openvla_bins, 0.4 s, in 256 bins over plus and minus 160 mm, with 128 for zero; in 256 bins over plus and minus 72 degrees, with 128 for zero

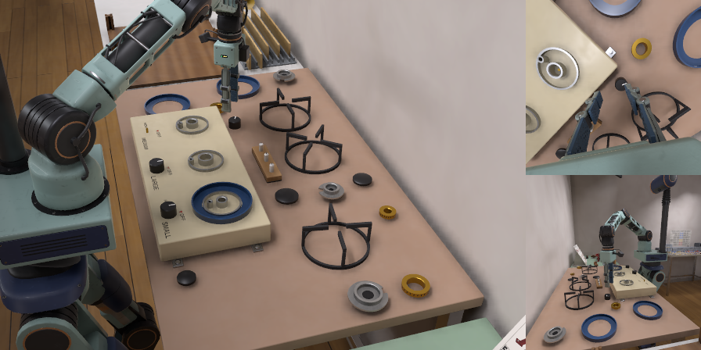R -92 -213 1772, -3 82 58, 27 -55 79, 52. Base. Camera 966, 0 -81 -59

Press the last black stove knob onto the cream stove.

136 142 155 128 127 126 97 128 128 128
